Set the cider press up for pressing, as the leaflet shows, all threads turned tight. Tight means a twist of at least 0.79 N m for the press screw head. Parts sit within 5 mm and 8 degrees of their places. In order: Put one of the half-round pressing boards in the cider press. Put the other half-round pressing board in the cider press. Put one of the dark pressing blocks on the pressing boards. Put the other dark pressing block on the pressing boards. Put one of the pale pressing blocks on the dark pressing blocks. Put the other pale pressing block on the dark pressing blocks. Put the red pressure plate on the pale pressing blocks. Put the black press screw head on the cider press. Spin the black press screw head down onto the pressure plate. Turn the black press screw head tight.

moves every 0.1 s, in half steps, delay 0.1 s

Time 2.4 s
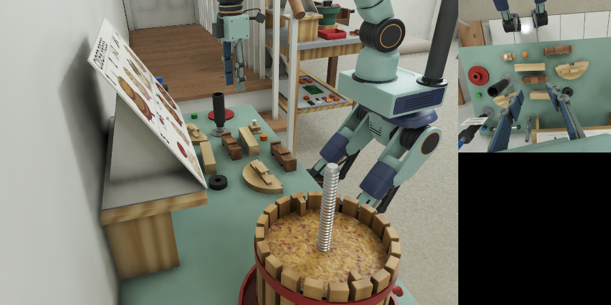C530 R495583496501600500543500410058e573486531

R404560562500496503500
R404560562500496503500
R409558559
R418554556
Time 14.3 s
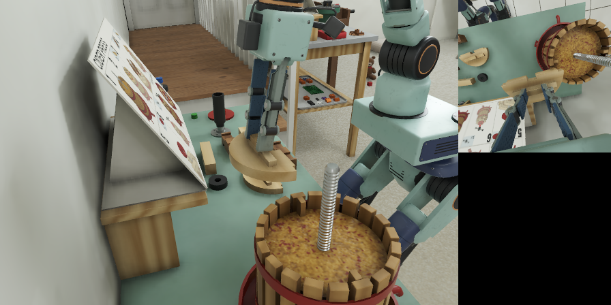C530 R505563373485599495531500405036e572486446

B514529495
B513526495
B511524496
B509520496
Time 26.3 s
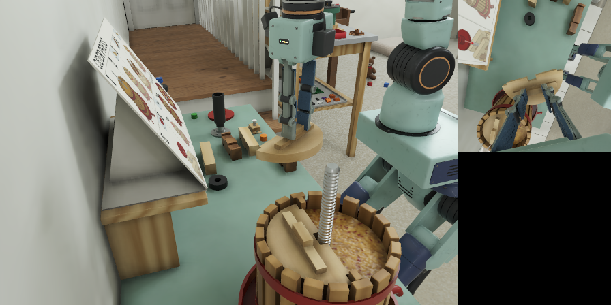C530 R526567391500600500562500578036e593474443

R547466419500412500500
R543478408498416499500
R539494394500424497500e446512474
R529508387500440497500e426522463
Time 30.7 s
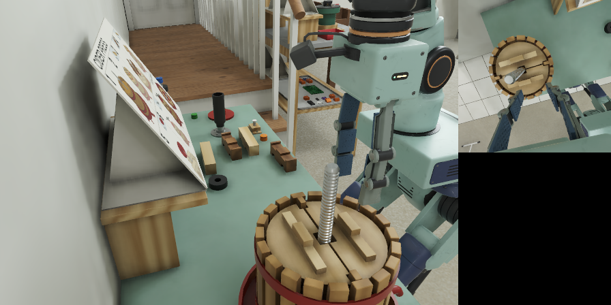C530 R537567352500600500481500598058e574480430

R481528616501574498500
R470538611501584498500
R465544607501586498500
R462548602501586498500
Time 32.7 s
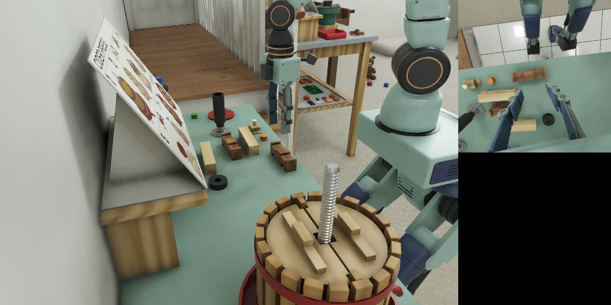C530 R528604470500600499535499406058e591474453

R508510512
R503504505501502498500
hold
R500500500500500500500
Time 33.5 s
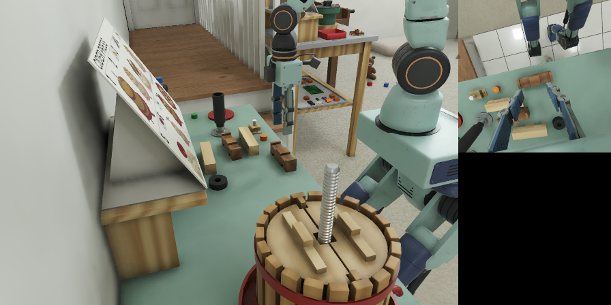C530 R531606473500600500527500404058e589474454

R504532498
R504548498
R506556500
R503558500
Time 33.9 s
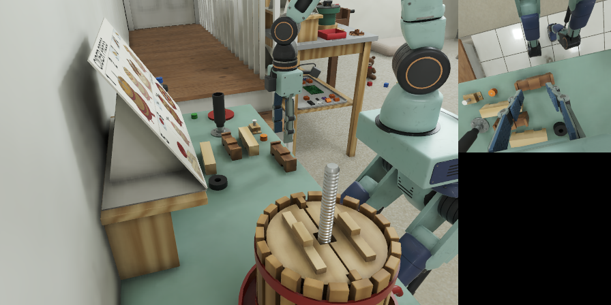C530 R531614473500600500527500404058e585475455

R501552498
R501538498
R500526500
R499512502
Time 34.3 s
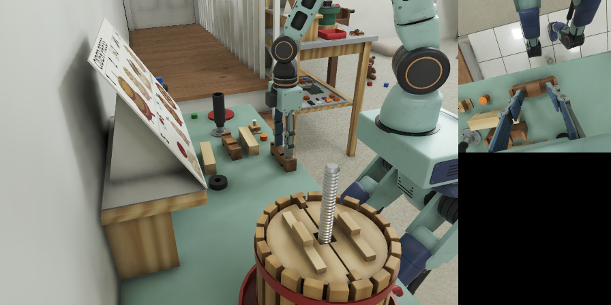C530 R532624473500600500527500404058e575478458

R500504500
hold
hold
hold
R500500500500500500460
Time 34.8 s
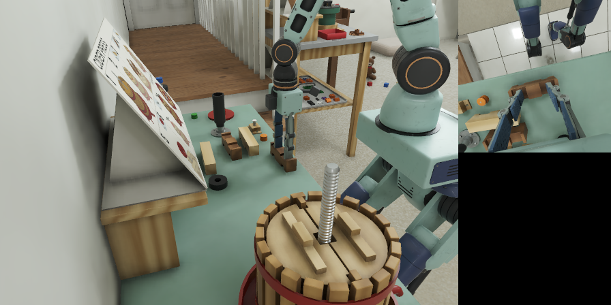C530 R532625473500600500527500404058e573479458

R500500500500500500460
R500500500500500500460
R500500500500500500460
R500500500500500500467
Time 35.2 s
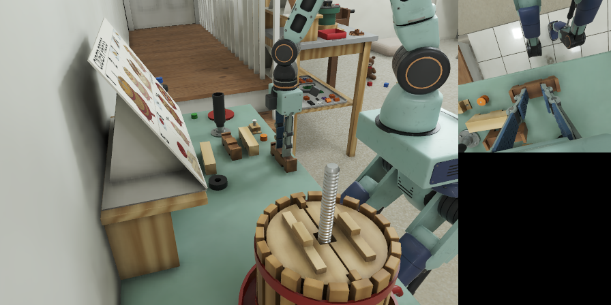C530 R532625473500600500527500404033e573479458

hold
hold
hold
R500492500
R500478500
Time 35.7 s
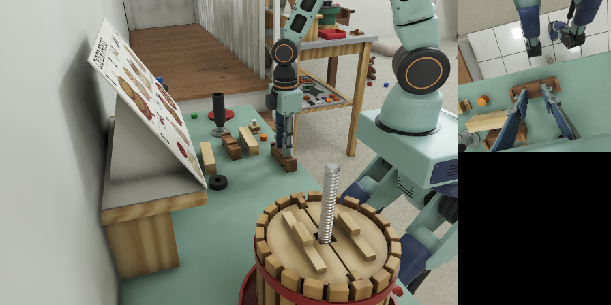C530 R532625473500600500527500404032e573479459

R497452495
R488424487
R475406471
R459402449
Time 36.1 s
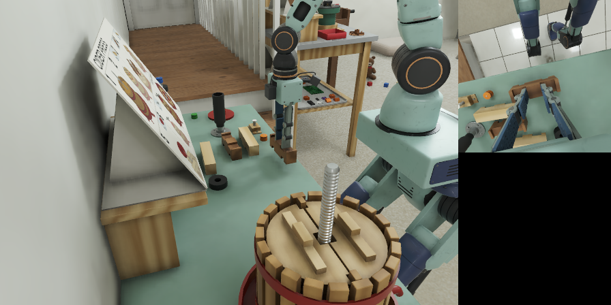C530 R531615472500600500527500404032e582476455

R450410430
R443420416
R444428406499502502500
R449436400
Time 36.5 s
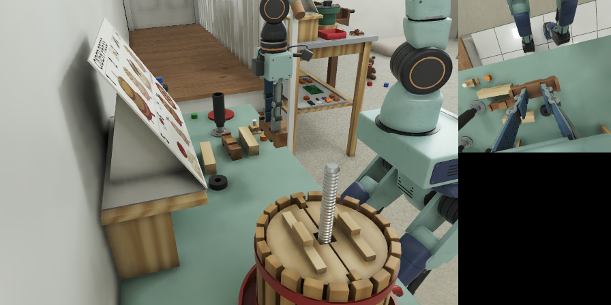C530 R520595458500600501527500404032e591474450

R462444391
R477452383498502499500
R498458380497506500500
R515464378499506502500
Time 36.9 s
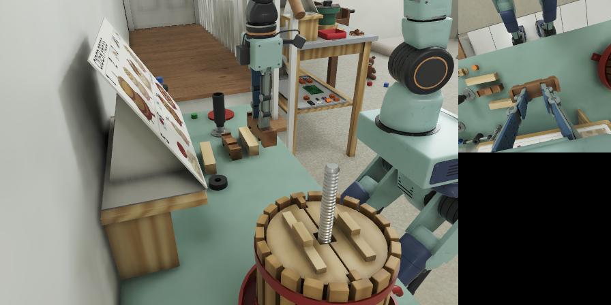C530 R512583435500600501526501403032e590474447

R530464380499506502500
R537460384497508500500
R542454388497510500500
R543450389498508499500
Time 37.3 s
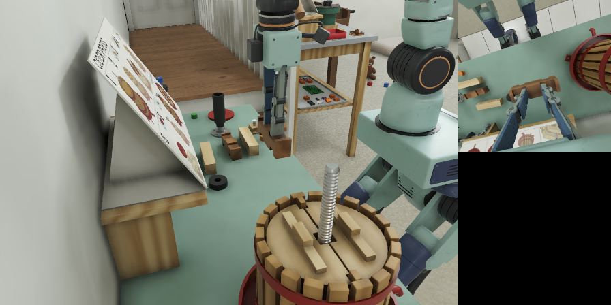C530 R518574408499600501520501402032e592474444

R547450390498506499500
R553454395498504499500
R559462395497508500500
R560470391497514500500
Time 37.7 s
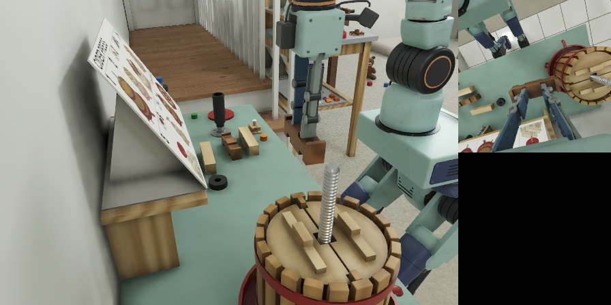C530 R528563384499600501515501401032e592474441

R554480386498526499500
R544488382498540499500
R528496379497556500500
R515502378497572500500e441534428
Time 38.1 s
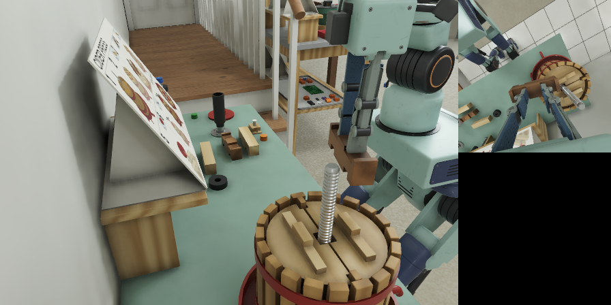C530 R540558360499600502496502400032e586476433

R498506392497584500500
R478510415497588500500
R467514437496588499500
R456516459496582502500
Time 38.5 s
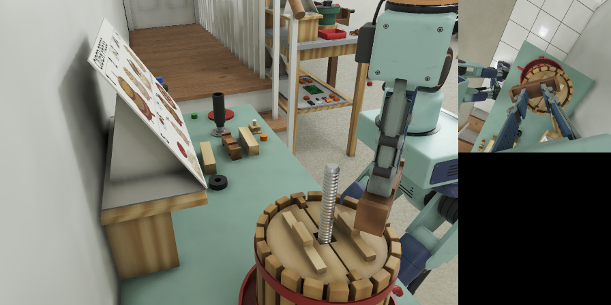C530 R540559336500600502440502420032e574485415

R453514478497572503500
R458510490499558502500
R469508497497542500500
R477506502499526502500
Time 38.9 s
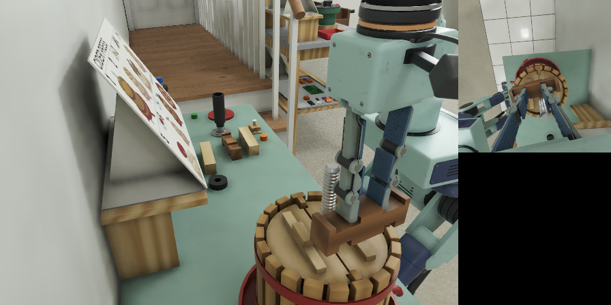C530 R531563330501600501407501463032e570491407

R487504502500514500500
R494500500500506500500
hold
hold
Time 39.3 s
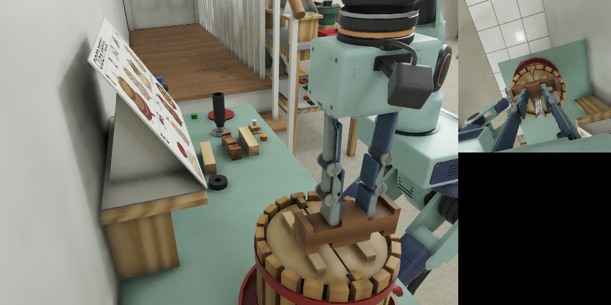C530 R528564330501600501403501476032e569492407

hold
hold
R500508503
R499518507
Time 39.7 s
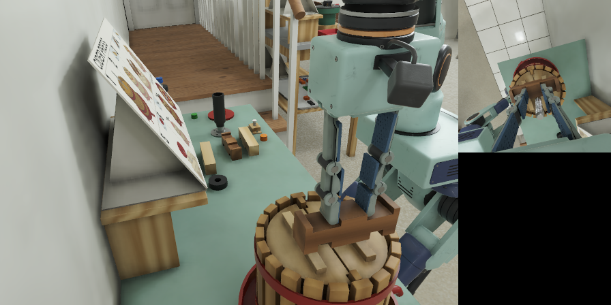C530 R528564330501600501403501476032e569491407

R498520506498500499500
R499520504
R500520500
R500520500
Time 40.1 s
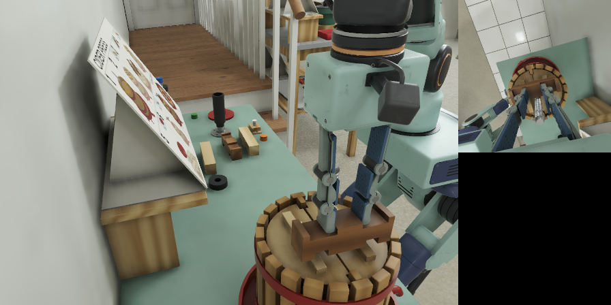C530 R527568331501600500403501476032e569491408

R500518500
R500518500
R500516500
R500514500
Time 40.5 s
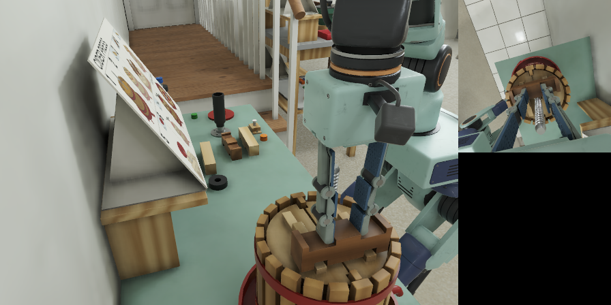C530 R527573331501600500403501476032e569491407

hold
hold
hold
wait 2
R500500500500500500525
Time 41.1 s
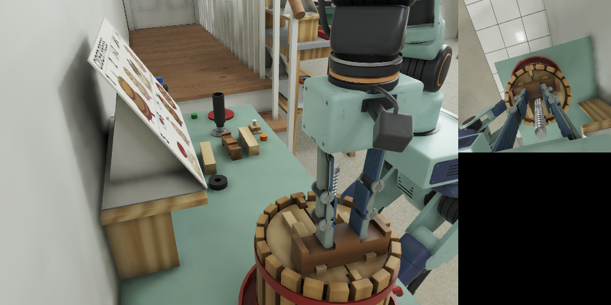C530 R527574331501600500403501476032e569492407

hold
hold
R500500500
hold
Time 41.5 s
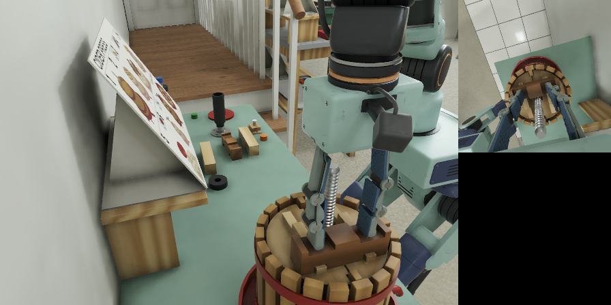C530 R527574331501600500403501476058e569492407

hold
R500492500
R500478500
R502452501
R500422503
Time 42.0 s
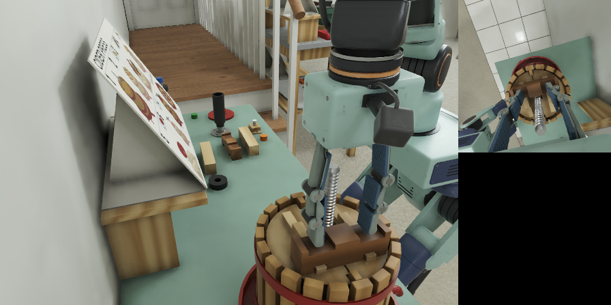C530 R527572331501600500403501476058e569491407

R498404514500494500500
R495406530500488500500
R491426550502480501500
R487458573502472501500
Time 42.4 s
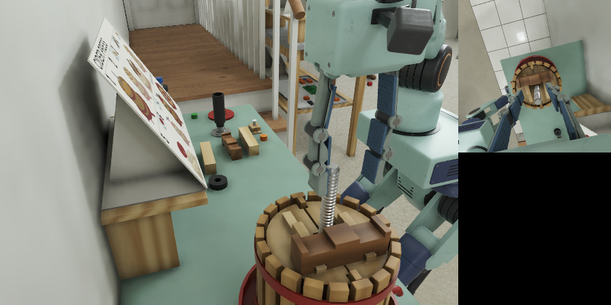C530 R527553334501600499404501471058e571489410

R483492593501466498500
R475518611501462498500
R473536614502464501500
R473546617502464501500
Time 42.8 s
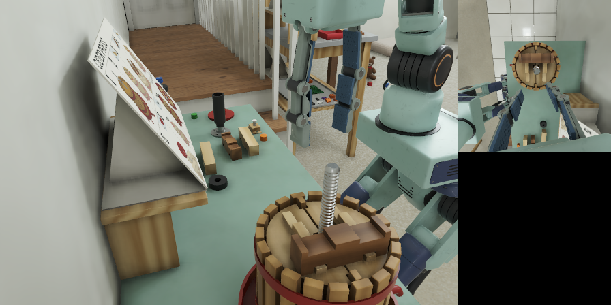C530 R523549354501600500414501449058e576481424

R471548615503464500500
R471550615503466500500
R473548614501464498500
R474544615501460498500
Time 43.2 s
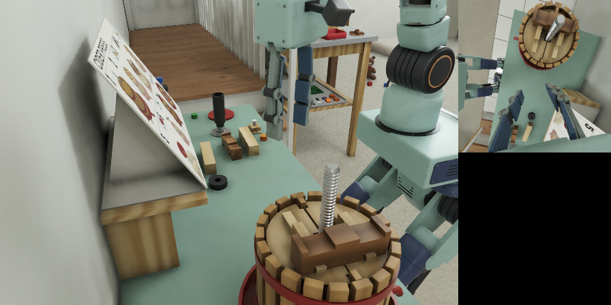C530 R517560379500600500431500428058e583476436

R473542620503458500500
R475538621502458501500
R476538619502456501500
R475540621503458500500
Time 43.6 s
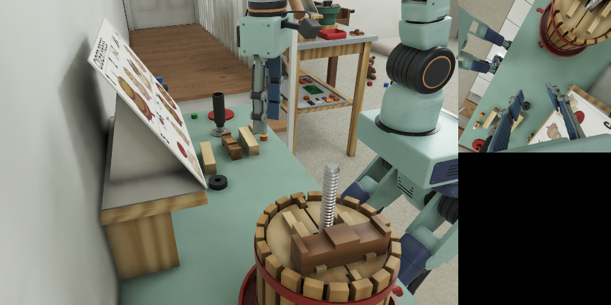C530 R512569405501600500456500410058e587475443

R473542617503462500500
R471546615503464500500
R473548614502466501500
R471550613502470501500
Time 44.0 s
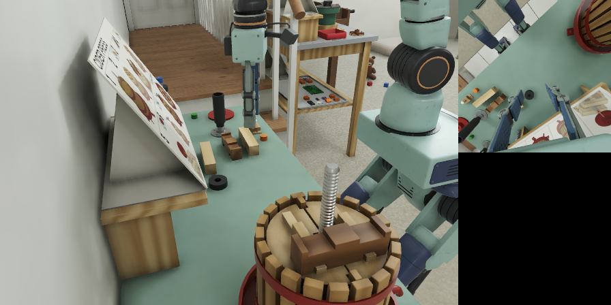C530 R506579431501600500485500401058e585475446

R471550615503472500500e460512528
R471548615503472500500e457514534
R473544617502474501500
R473542617502476501500
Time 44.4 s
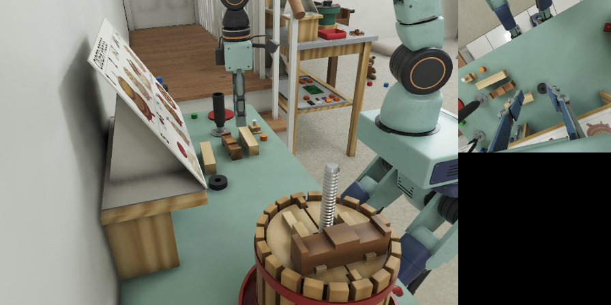C530 R500590456501600500507500400058e576477452

R475542611502480501500
R478544602502482501500
R484542589502486501500
R487536570502492501500
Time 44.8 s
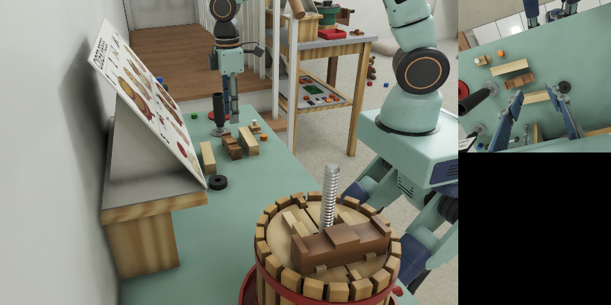C530 R494599481500600499523499403058e566483461

R491526547502496501500
R494518532502496501500
R497510516
R499504504
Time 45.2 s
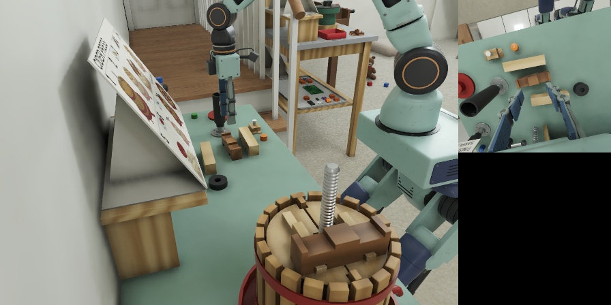C530 R492606493500600499528499404058e560487467

hold
hold
hold
hold
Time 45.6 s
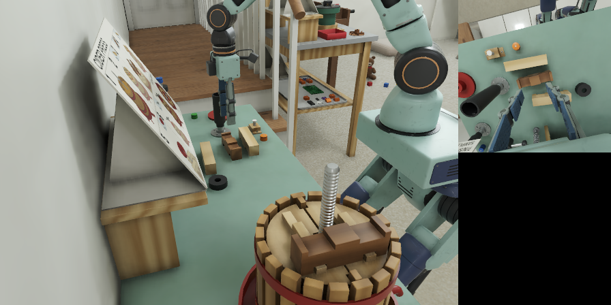C530 R492606493500600500528500404058e560487468

R503514500
R506532500
R506548500
R506558500
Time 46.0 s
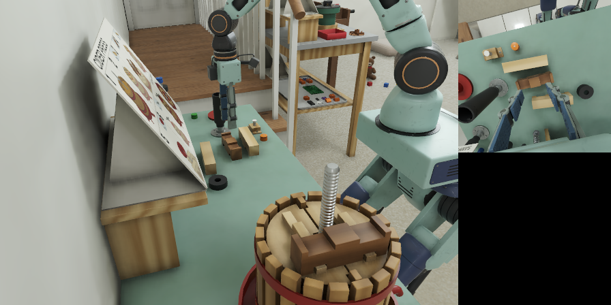C530 R493611493500600500528500404058e559488468

R503558500
R501552498
R500538500
R500526500
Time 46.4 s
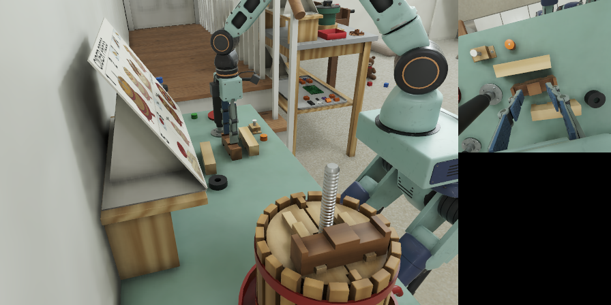C530 R493623493500600500528500404058e554492470

R500512500
R500504500
hold
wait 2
R500500500500502500460
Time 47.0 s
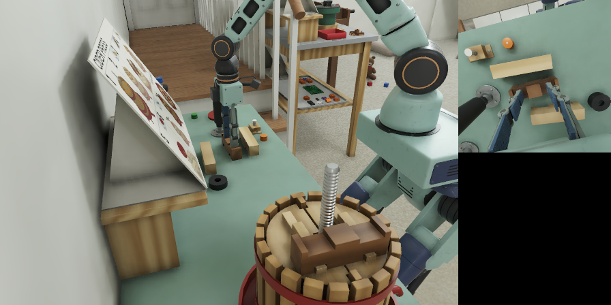C530 R493625493500600500528500404058e552493471

R500500500500502500460
R500500500500500500460
R500500500500500500460
R500500500500500500462
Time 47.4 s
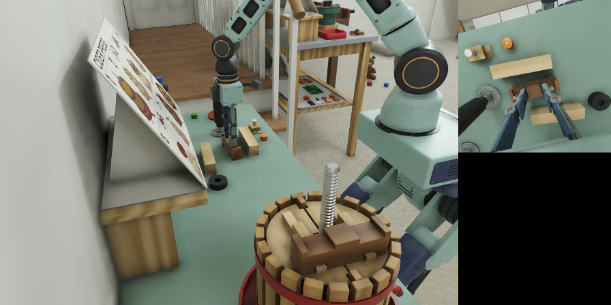C530 R493625493500600500527500404033e552493471

hold
hold
hold
R500492500
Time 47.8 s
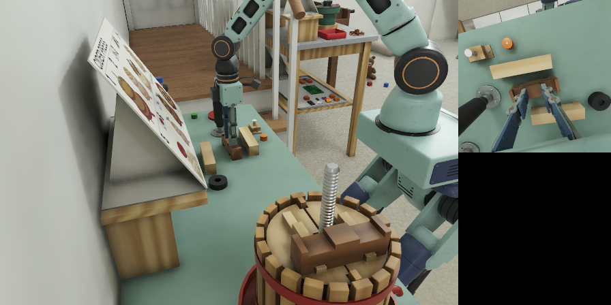C530 R493625493500600500527500404032e552493471

R500478500
R502454494500498500500
R503428484
R506408466500494500500
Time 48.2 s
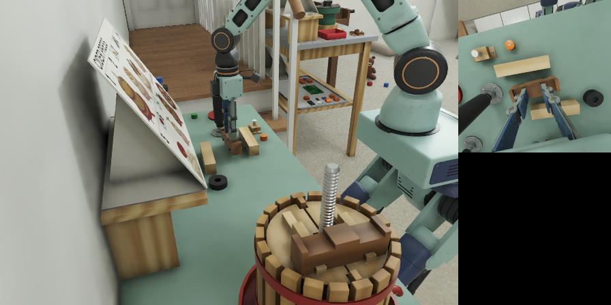C530 R494618492500600500528500404032e555491470

R512404444498490499500
R516408424500486497500
R519416411501482498500
R520426401500478500500
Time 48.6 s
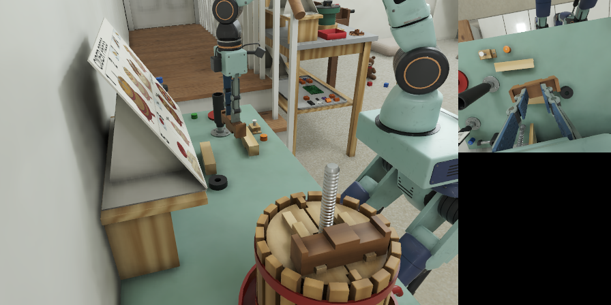C530 R496598479500600500536501407032e567482462

R521434396498476499500
R522444392498470499500
R523454385498462499500
R524462383498458499500
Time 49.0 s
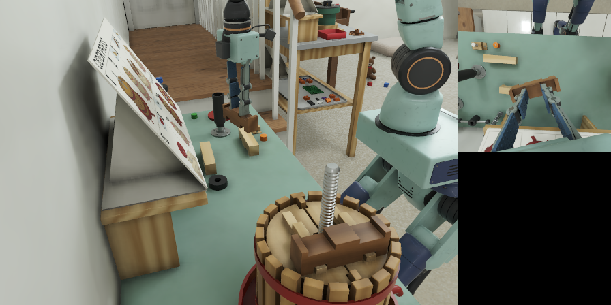C530 R501584456499600501555501416032e580476453

R523468382498456499500
R523470382498456499500
R523466382498456499500
R523464382498458499500
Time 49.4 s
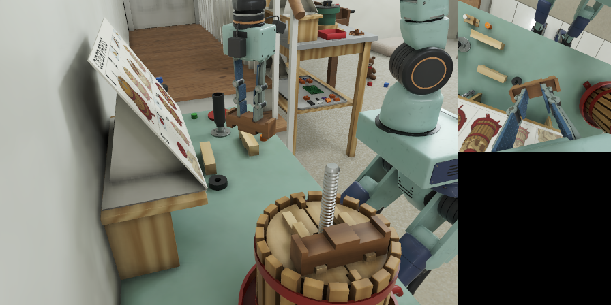C530 R506576430500600500579501439032e586475448

R524464381498458499500
R523464382498458499500
R524466383498458499500
R526468382498456499500
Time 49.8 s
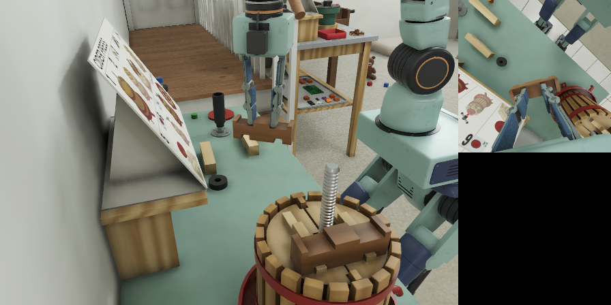C530 R512568404500600501595500468032e586475445

R524468381497456500500
R524472381497458500500
R524478381498460499500
R523488385500464500500e448522465
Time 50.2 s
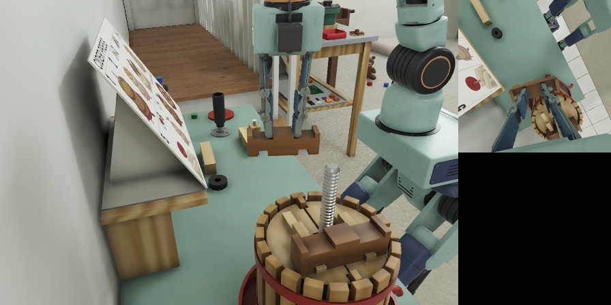C530 R517562378500600500600500500032e580477439

R522498392497470500500
R518506409497480500500
R515512428497486500500
R510512448497492500500
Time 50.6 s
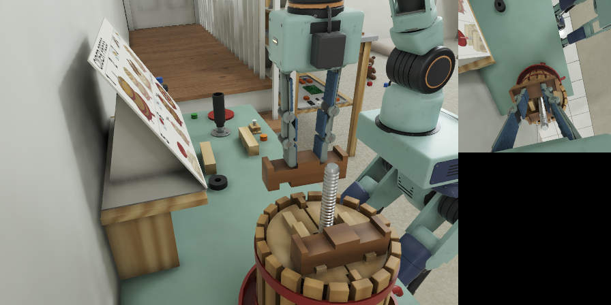C530 R521562356501600500598499520032e569482430

R506508468497496500500
R504504483500498500500
hold
hold
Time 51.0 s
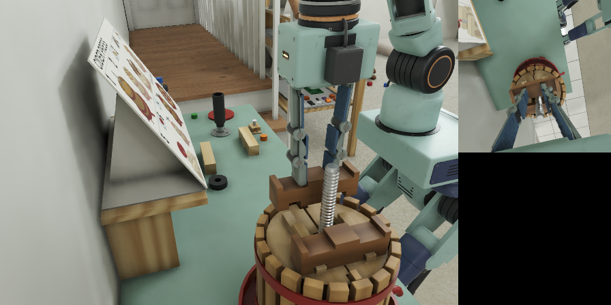C530 R523564349501600500597499523032e566485425

R499500502
hold
hold
hold
R501508496500498500500
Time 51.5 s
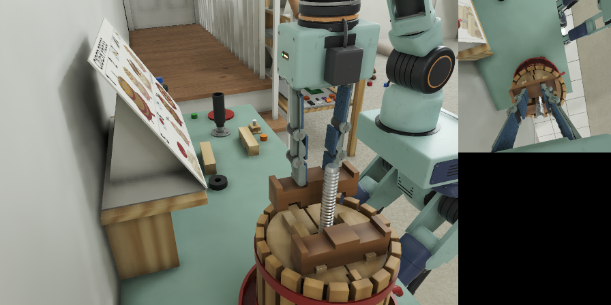C530 R523564349501600500597499523032e566485425

R504516493
R504520493
R501520496
R498518499
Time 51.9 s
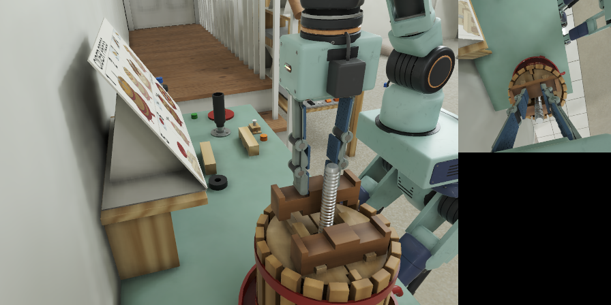C530 R523567348501600500597499524032e565486424

R500518500
R500520500
R500518500
R500516500
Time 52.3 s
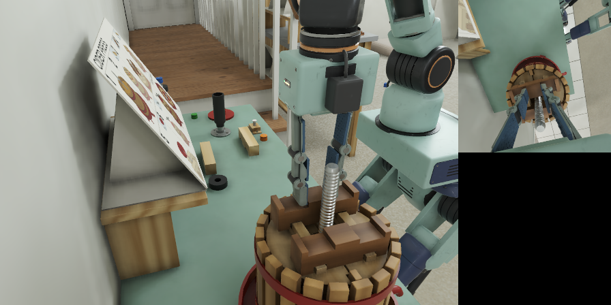C530 R523571348501600500597499524032e565486424

R500514500
hold
hold
hold
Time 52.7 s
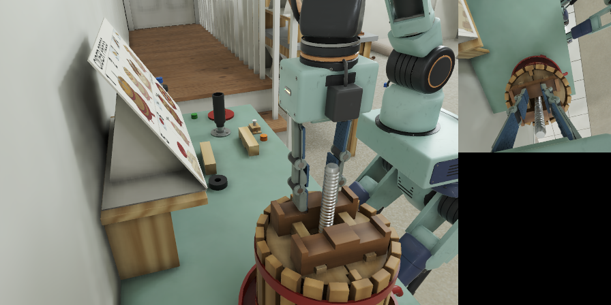C530 R523573348500600500597500524032e564486424

hold
hold
R500502500501500498525
hold
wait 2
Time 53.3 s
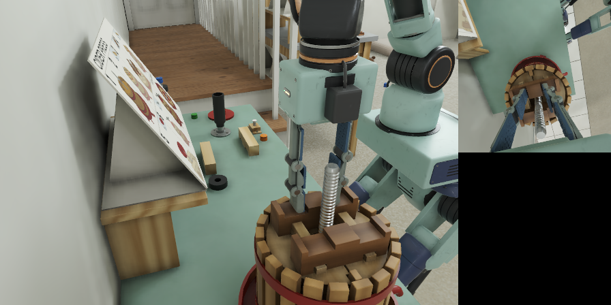C530 R523574348501600500597499524046e564487424

hold
hold
R500492500
R500478500
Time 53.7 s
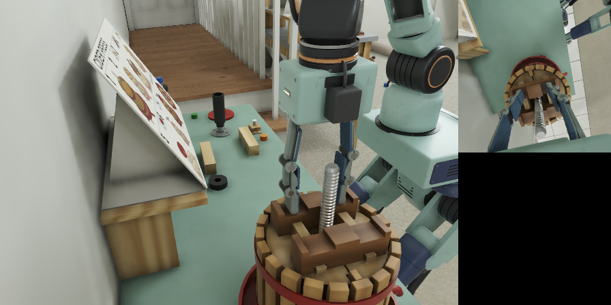C530 R523574348501600500597499524058e564487423

R499462507500504500500
R496450517500510500500
R486452541502526501500
R476468574506548500500
